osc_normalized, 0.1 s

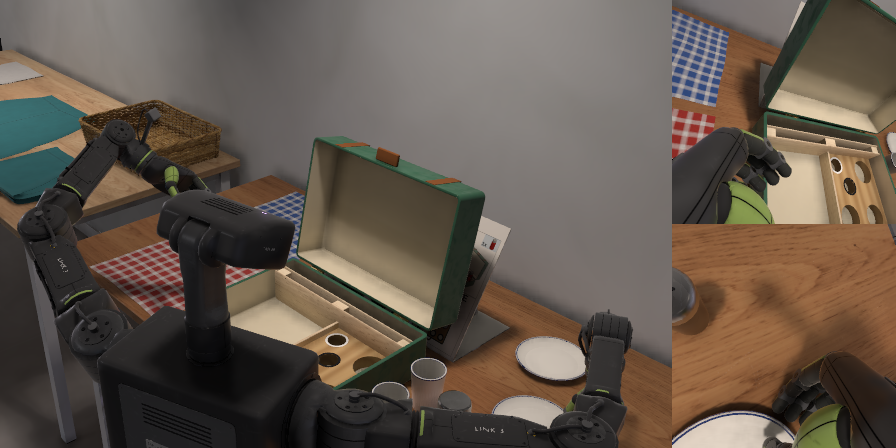R 461 -474 24, -10 57 -82, 12 -81 -57, 22, tips 15 28 124, 21 65 126, 4 65 125, -12 66 122, -28 68 109. L 483 357 275, -44 -77 -47, -88 26 40, 50, tips 15 -14 124, 21 -79 126, 4 -80 125, -12 -80 122, -27 -82 109. Base. Camera -748 -580 1021, 80 39 -46, 45 -89 1

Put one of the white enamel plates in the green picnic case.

[-0.003, 0.020, 0.001, 0.000, 0.000, 0.000, 0.52, 0.000, 0.000, 0.000, 0.000, 0.000, 0.000, 0.000, 0.000, 0.000, 0.000, 0.000, 0.000, 0.000, 0.000, 0.000, 0.000, 0.000, 0.000, 0.000, 0.000, 0.000, -0.05, 0.000, 0.000, 0.000, 0.000, 0.000, 0.000, 0.000, 0.000, 0.000, 0.000, 0.000, 0.000, 0.000, 0.000, 0.000, 0.000, 0.000, 0.000]
